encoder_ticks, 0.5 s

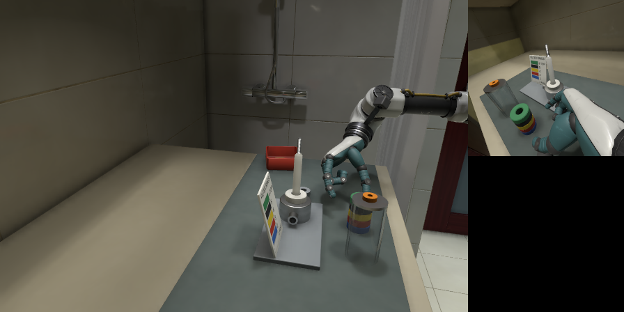R joints 6 42 87 91 -62 -3, 457 -314 66, -8 73 -68, 99 11 0, 41, tips 15 9 125, 15 85 126, 6 44 74, -10 40 66, -21 39 59. Torso joints 448. Base. Camera 718 346 410, -2 -93 -37, -100 2 -1
2116,2526,3038,3080,1347,2012,41,15,9,125,15,85,126,6,44,74,-10,40,66,-21,39,59,448,0,0,2048

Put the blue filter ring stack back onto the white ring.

2097,2451,3057,3003,1361,2018,41,15,8,125,15,86,126,6,44,74,-10,40,65,-21,39,59,448,0,0,2048
